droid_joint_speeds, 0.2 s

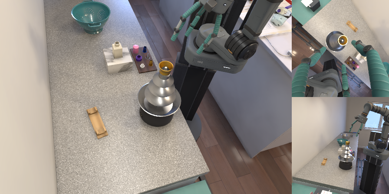R joints -45 98 -12 89 -32 100 67, 343 -129 433, 19 -30 -94, 46 -82 35, 100. Torso joints 865. Base. Camera 978 -176 912, -60 -7 -80, -21 97 8

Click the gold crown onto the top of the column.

done
